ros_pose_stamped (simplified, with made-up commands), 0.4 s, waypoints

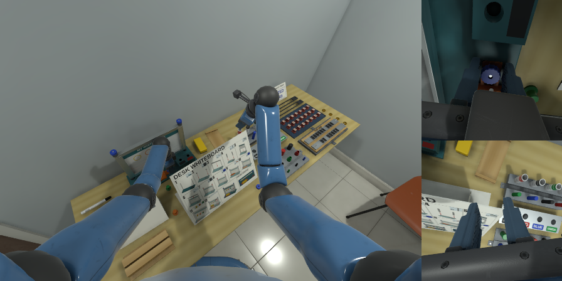R 659 -136 349, 38 20 -90, 82 -52 23, 33. L 605 226 39, 0 0 -100, -85 -53 0, 33. Base. Head 0 52. Camera 106 0 918, 62 0 -78, 0 -100 0
right_pose: {position: {x: 0.6587, y: -0.1365, z: 0.3487}, orientation: {x: 0.843, y: 0.491, z: 0.220, w: 0.011}}
right_gripper: {position: 0.0325}
left_pose: {position: {x: 0.6047, y: 0.2262, z: 0.0388}, orientation: {x: -0.874, y: 0.485, z: 0.000, w: 0.001}}
left_gripper: {position: 0.0332}
base: {forward: 0.0000, left: 0.0000, turn_left: 0.000}
head: {pan: -0.001, tilt: 0.900}

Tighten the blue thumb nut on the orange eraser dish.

right_pose: {position: {x: 0.6589, y: -0.1369, z: 0.3492}, orientation: {x: 0.844, y: 0.492, z: 0.215, w: 0.009}}
left_pose: {position: {x: 0.6087, y: 0.2302, z: 0.0388}, orientation: {x: -0.995, y: 0.098, z: 0.001, w: 0.001}}
base: {forward: 0.0001, left: -0.0001, turn_left: 0.000}
head: {pan: 0.000, tilt: 0.902}
